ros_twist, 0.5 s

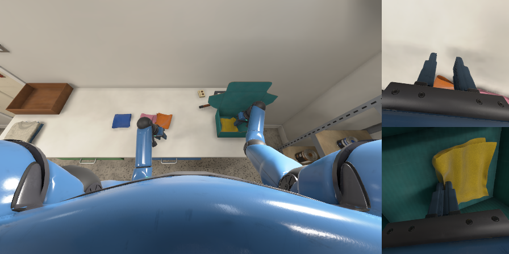R 547 -339 33, 0 30 -95, 0 95 30, 4. L 424 193 72, 7 -21 -98, 1 98 -21, 34. Base. Head 0 63. Camera 93 0 872, 46 0 -89, 0 -100 0

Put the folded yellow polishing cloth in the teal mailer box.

right_twist: {linear: {x: 0.000, y: -0.007, z: -0.004}, angular: {x: 0.01, y: 0.00, z: 0.00}}
right_gripper: {position: 0.006}
left_twist: {linear: {x: 0.000, y: 0.000, z: 0.000}, angular: {x: 0.00, y: 0.00, z: 0.00}}
left_gripper: {position: 0.034}
cmd_vel: {linear: {x: 0.000, y: 0.000}, angular: {z: 0.000}}
head: {pan: 0.00, tilt: 0.00}
